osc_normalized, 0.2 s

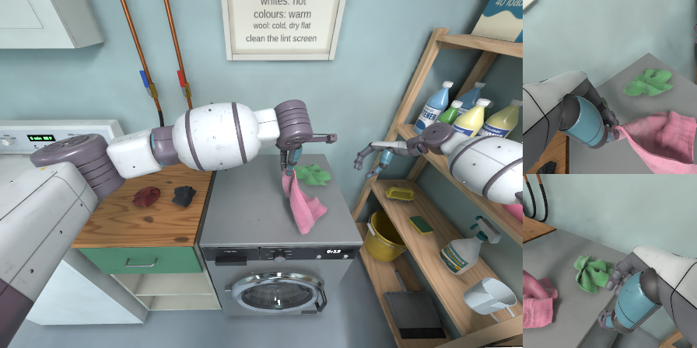R 800 -415 1000, -16 47 -87, 95 32 0, 40, tips 21 28 153, 30 88 154, 5 88 154. L 705 -93 1085, 2 0 -100, -100 1 -2, 0, tips 22 -44 154, 30 -61 154, 6 -61 153. Base. Head 0 40. Camera 160 0 1516, 76 0 -64, 0 -100 0

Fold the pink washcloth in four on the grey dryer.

[-0.118, 0.078, -0.019, 0.152, 0.045, -0.092, 0.34, 0.000, 0.000, 0.000, 0.000, 0.000, 0.000, 0.000, 0.000, 0.000, 0.013, 0.055, 0.151, -0.001, -0.038, -0.018, 1.00, 0.000, 0.000, 0.000, 0.000, 0.000, 0.000, 0.000, 0.000, 0.000, 0.000, 0.000, 0.000, 0.000, 0.000]
